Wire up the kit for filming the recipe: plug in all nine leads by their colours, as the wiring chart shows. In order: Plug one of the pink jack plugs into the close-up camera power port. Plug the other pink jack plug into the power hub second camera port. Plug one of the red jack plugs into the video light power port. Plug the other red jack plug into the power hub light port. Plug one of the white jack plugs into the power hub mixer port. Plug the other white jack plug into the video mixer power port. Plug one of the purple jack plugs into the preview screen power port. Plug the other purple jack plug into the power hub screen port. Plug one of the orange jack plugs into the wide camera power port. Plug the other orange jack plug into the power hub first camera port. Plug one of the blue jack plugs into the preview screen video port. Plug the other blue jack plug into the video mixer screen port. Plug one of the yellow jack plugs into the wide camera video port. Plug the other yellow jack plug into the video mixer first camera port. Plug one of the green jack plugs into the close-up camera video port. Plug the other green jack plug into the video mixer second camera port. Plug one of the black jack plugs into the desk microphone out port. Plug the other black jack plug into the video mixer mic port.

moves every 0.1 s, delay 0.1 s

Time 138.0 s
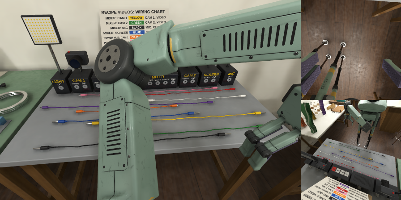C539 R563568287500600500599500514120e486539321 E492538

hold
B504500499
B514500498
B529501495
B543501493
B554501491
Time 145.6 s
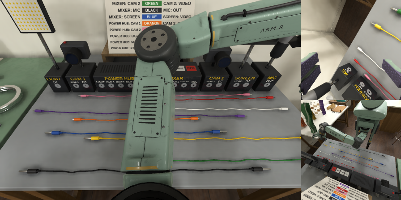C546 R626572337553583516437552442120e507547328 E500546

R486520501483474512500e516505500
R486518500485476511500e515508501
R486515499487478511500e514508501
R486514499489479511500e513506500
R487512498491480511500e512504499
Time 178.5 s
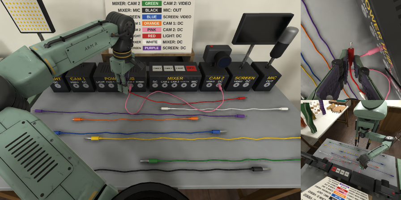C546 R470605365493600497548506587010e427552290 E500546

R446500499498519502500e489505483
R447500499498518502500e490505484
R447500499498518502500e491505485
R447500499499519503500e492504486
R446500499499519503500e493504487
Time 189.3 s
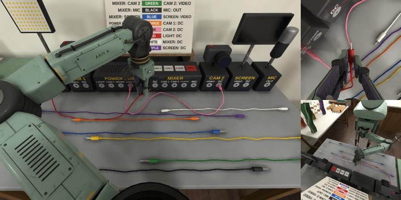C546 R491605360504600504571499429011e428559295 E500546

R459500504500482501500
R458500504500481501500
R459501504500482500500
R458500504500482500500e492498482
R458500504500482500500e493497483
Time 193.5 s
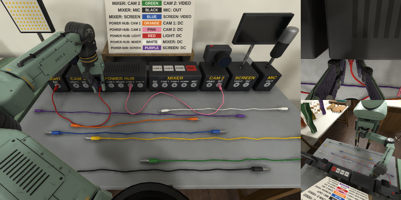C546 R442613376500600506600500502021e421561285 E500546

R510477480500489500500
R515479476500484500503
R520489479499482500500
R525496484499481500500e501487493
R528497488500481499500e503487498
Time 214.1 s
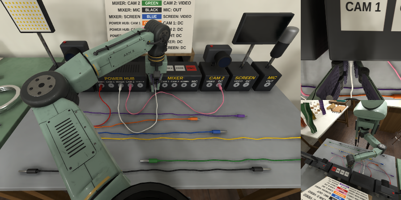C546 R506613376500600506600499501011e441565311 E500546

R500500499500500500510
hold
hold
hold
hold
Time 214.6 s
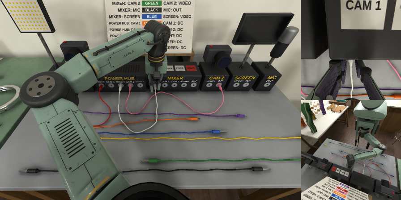C546 R506613376501600506600499501021e441565311 E500546

hold
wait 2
R504488490500505500503
R510477481500510500500e498487495
R517479476500514500500
R523490478500517501500
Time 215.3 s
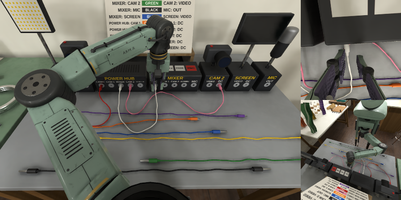C546 R510606370501600506599499489024e440562310 E500546

R531497481499518500500
R537498485499518500500e517498514
R541499487499519500500e521497516
R542500488500519500500
R543500489500519500500
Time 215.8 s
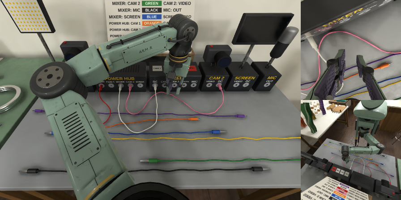C546 R527605362502600505591500459024e446561315 E500546

R542499490500518500500
R542500490500518499500e530499517
R543500489500518499500e531499516
R542500489500518500500e531501515
R542500490500519500500e533500514
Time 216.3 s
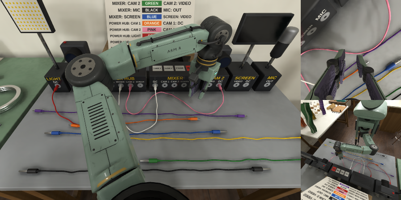C546 R550605356504600504572500431024e462561324 E500546

R542500490500519499500e533500512
R543500489500519499500e535500511
R542500489500518500500e537501510
R542500489500518500500e536501508
R543501489500519499500e538502507
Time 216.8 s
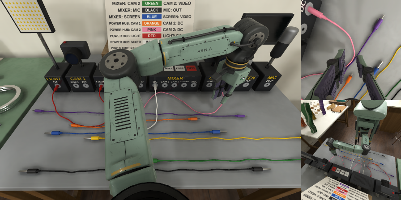C546 R573605350504600502544500410024e481561331 E500546

R540502490500518499500e536503505
R538503490500518500500e535503503
R536505490501518500500e533505502
R531509491501519499500e527505501
R524512493500517499500
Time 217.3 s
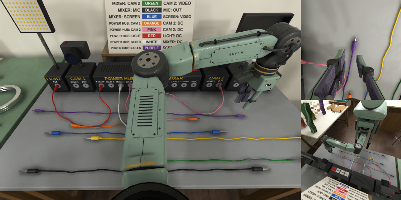C546 R593607345505600500511500401024e501563333 E500546

R513509496500510500500
R505503498500504500500
hold
hold
R492510501
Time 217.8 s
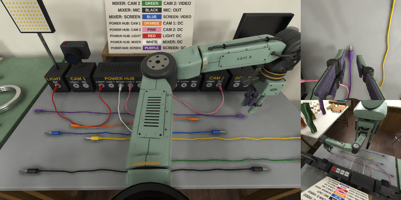C546 R598610343505600499498499400024e507565333 E500546

R486520501
R486523502
R493519501
R497519500
R499517500e498507501
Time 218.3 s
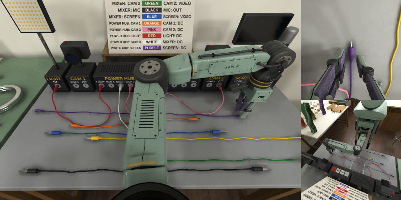C546 R593620344505600499498500400024e501571334 E500546

R500511500e498501500
Re500500500
hold
R500500500500501500476
hold
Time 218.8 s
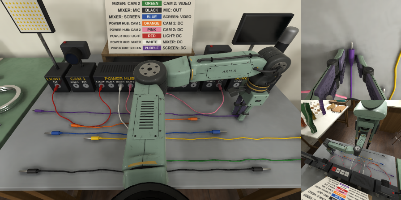C546 R593623344505600499498500400024e501572334 E500546

hold
hold
hold
hold
hold
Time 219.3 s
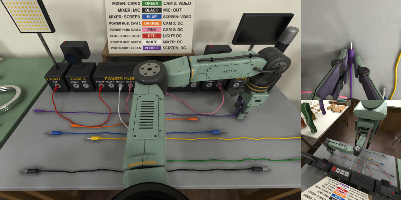C546 R593623344505600499497500400011e501572334 E500546

hold
hold
hold
R500484500500494500500
R502468502500488500500
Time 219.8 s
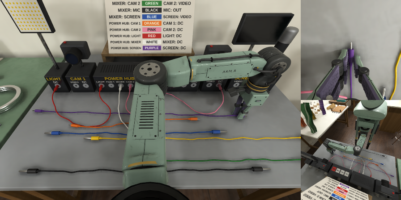C546 R593622344505600499498500400010e501572334 E500546

R506460507499485500500e509476496
R510463513499484500500
R512475515499483499500
R511489513499482499500
R510497511499480500500
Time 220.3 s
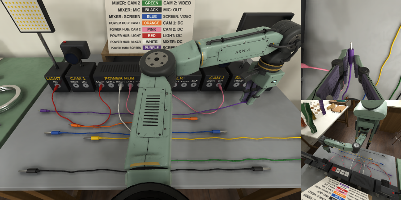C546 R598605350506600499530497405010e507562333 E500546

R509499510500481500500
R508500510500481499500
R508500510500481499500e508497499
R508500509499481499500e507495498
R508500509499481499500
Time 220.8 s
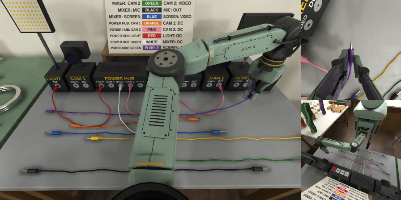C546 R602605354506600500559496419010e512562332 E500546

R508500510500481499500
R508500510500481499500
R508500509500481499500
R508500509500481499500
R509500510500481499500
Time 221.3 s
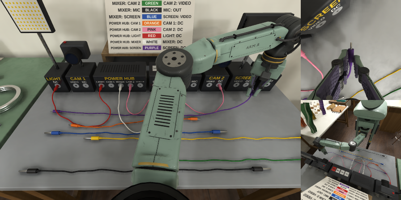C546 R606605359508600501583494445010e516561331 E500546

R508500510499481499500e510497497
R508501510499481499500e510497497
R508502511500481499500e509499497
R509507513500481499500
R510512515501481499500
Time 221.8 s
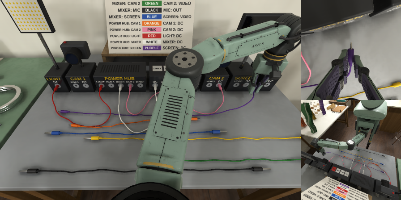C546 R611606365508600503597492477010e522560330 E500546

R510517516501482499500
R509518515501485499500
R505512510500491499500
R502504504
hold
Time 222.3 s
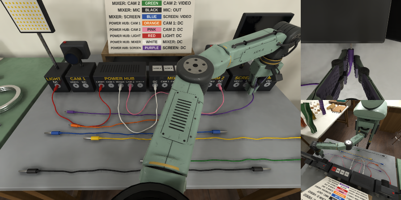C546 R615613371509599505600491502010e529564328 E500546

hold
R499500503
R499500506500499500500
R499500506
R500500506
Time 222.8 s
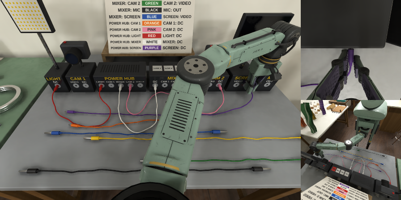C546 R614613373509599505600491503010e530565328 E500546

R500500507
R500500510
R500500512
R500500512
R500500511
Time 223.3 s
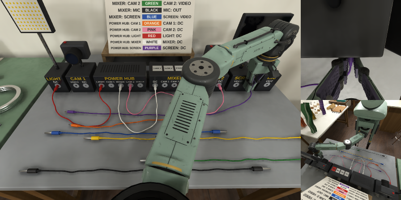C546 R614613377508600504600491503010e534565327 E500546

hold
hold
R500500502
R500500499
R499500498
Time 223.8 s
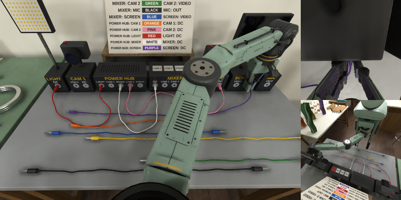C546 R614613377509600505600491503010e533565327 E500546

hold
hold
R500500499500500500510
hold
hold
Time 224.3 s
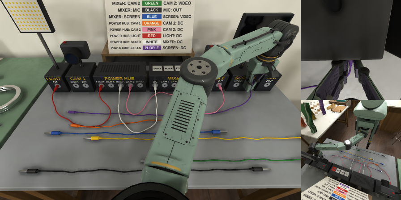C546 R614613377509599506600491503012e532565328 E500546

hold
hold
hold
R496488490500495501500e491488500
R489477481500490501500
R476478477500487501503
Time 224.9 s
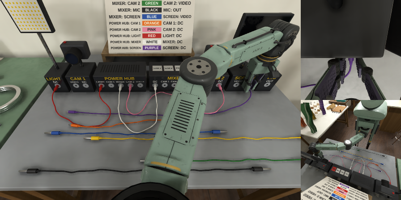C546 R614612375509599506599491505021e530564328 E500546

R463489479499485501500
R453496484499486501500e446491508
R447497489499488501500e444492505
R446498493499489501500e447495502
R446500495498490501500e449498499
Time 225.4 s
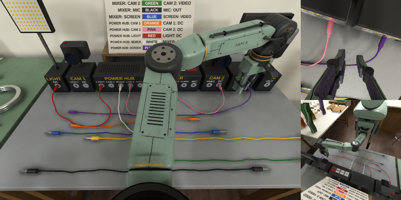C546 R591605365506599508595492531024e500557332 E500546

R445501495498490501500e448497495
R446500495499491501500e450497492
R445500496499491501500e450497489
R445500496499491501500
R445500495499490501500
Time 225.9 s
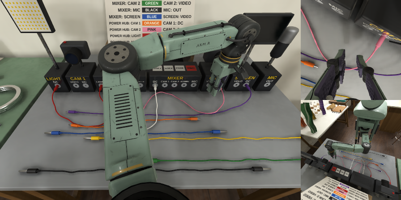C546 R563605363504600508588493547024e473555327 E500546

R444500495499490501500e454499481
R446500495499491501500e457498479
R446499496499491501500e459499477
R446500495499490501500e461500475
R444500495499490501500e462502473
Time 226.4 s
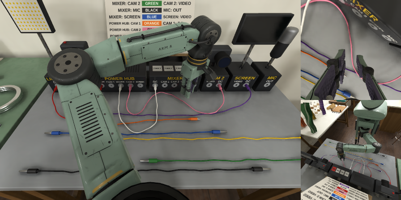C546 R537605360502600508580494560024e454555319 E500546

R446500495499491501500e465502472
R446500496499491501500e466503470
R446500495499490501500e469503469
R447500495499490501500e472503469
R447500495499491501500e474503468
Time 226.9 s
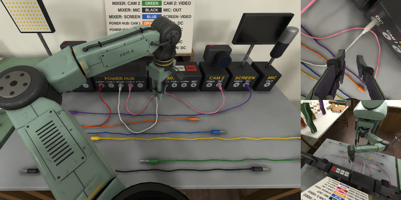C546 R508605358499600507568495573024e434557302 E500546

R447500496499491501500e476503468
R445500496499491501500e478504467
R446500495499491501500e481504468
R446501495499490501500e482504467
R447500495499490500500e486503471
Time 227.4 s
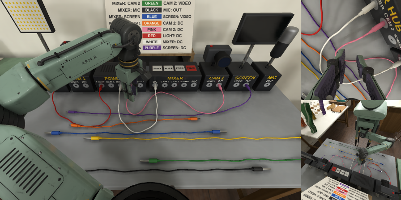C546 R479605355497600506554497584024e422559285 E500546

R447500495499491501500e488502472
R446500495500491501500e490503474
R447500496500491501500e491503475
R447500495499491501500e493502478
R447500495499490501500e495501482
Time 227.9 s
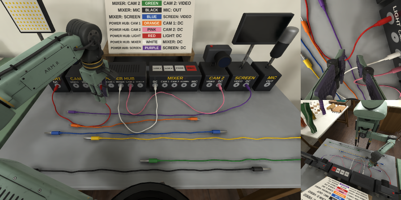C546 R447605353496600504538498593024e414561268 E500546

R446501495499490501500e495503482
R449502496500489501500e496503485
R450505495500488500500e497502488
R457510496499486501500
R465513496499484501500
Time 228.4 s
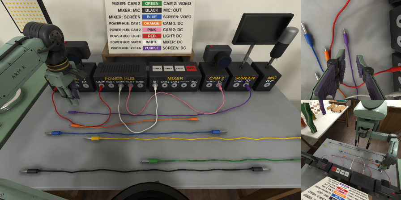C546 R420607350496600502518499598024e412563261 E500546

R481509498500489501500
R493503499500496501500
hold
hold
hold
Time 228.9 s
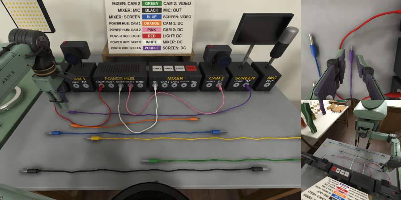C546 R413610349495600500505500600024e412564260 E500546

hold
R508510500
R515519500
R514523500500499499500
R508520500e499506499
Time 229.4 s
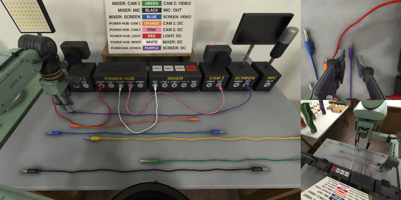C546 R417615349495600500506500600024e412566260 E500546

R503519499e499506498
R501516500
R500511500500500500500
hold
hold
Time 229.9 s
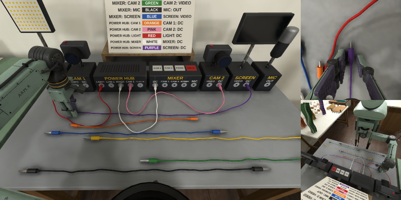C546 R418623349495600500505500600024e411570260 E500546

R500500500500500500476
hold
hold
hold
hold
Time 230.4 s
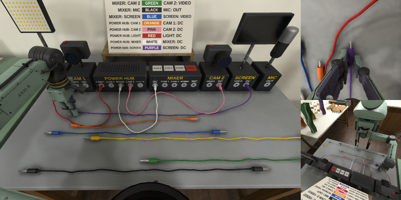C546 R418623349495600500505500600011e411570260 E500546

hold
hold
hold
hold
hold
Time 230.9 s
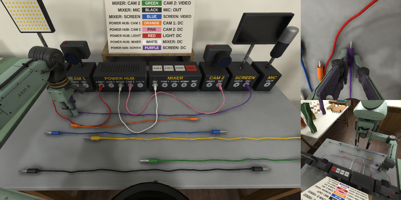C546 R418623349495600500505500600010e411570260 E500546

R500484500500505500500
R502469501500510500500
R510461504500513500500
R519465508500514500500e505482511
R526475513500516500500e506484516
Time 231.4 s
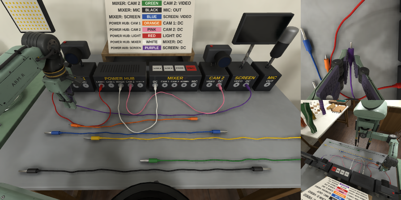C546 R421610350495600501519500598010e412566261 E500546

R529487517500517500500
R531496519500518500500
R530500517500518500500
R531500514500519500500
R532500512500519500500e506499517
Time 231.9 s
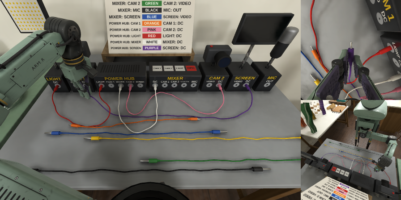C546 R437605359495600503550500587010e415562271 E500546

R532500509500518500500e506498515
R534500507500518499500e506500515
R533500506500518499500e506501515
R534500505500519499500
R535500503500518500500
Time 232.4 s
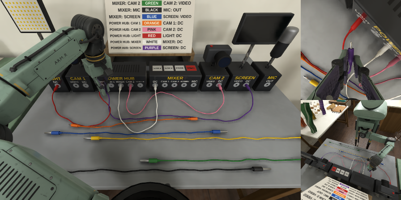C546 R456605363497600504578500562010e419562281 E500546

R535500502500518500500
R534500502500518500500
R534500503500518499500e509498516
R534502504500518499500
R533504505500518500500
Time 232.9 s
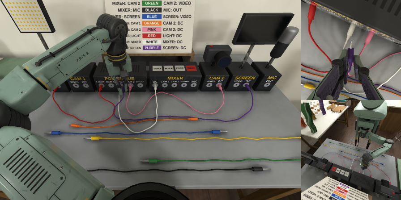C546 R473605364498600505593500536010e423563288 E500546

R531509507500518500500
R527512510500517500500
R523516513500515499500
R517517513500512499500
R508511508501507500500
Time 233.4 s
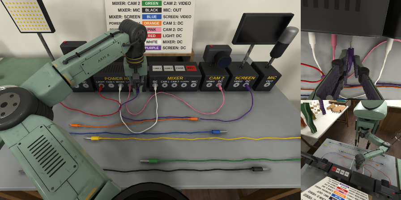C546 R487611369500600504600500506010e429566299 E500546

hold
R500500500
hold
R500500501
R500499503
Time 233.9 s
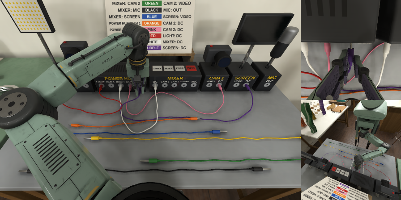C546 R488613371500600505600500502010e430568300 E500546

R500499507499501500500e504496504
R500500509
R500500510500500500500
R500500512
R500500514
